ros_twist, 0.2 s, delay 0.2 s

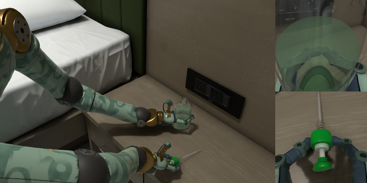R 499 181 21, 64 49 -59, 60 -80 0, 19, tips 0 -15 96, 0 15 96. L 560 350 52, 99 14 -4, 14 -99 0, 0, tips 0 5 94, 0 -2 93. Camera 442 -363 685, -7 80 -60, 100 8 -1

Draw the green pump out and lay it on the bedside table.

right_twist: {linear: {x: 0.003, y: -0.004, z: 0.002}, angular: {x: 0.00, y: -0.02, z: 0.00}}
right_gripper: {position: 0.004}
right_thumb: {thumb_x: 0.000, thumb_y: 0.000, thumb_z: 0.000}
right_index: {index_x: 0.000, index_y: 0.000, index_z: 0.000}
left_twist: {linear: {x: 0.000, y: 0.000, z: 0.000}, angular: {x: 0.00, y: 0.00, z: 0.00}}
left_gripper: {position: 0.000}
left_thumb: {thumb_x: 0.000, thumb_y: 0.000, thumb_z: 0.000}
left_index: {index_x: 0.000, index_y: 0.000, index_z: 0.000}
